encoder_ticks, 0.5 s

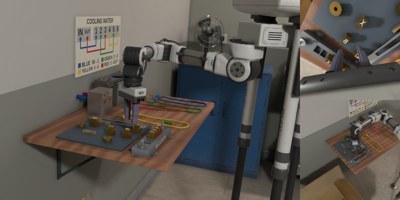R joints 48 94 -86 115 -85 92 -139, 680 72 77, 0 0 -100, 43 -90 0, 36. Torso joints 656. Base. Camera 847 1292 470, -18 -95 -25, -98 17 6
2596,3112,1073,3351,1083,3100,468,36,656,0,0,2048

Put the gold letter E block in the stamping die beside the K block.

2603,3119,1050,3103,1071,3096,827,36,656,0,0,2048
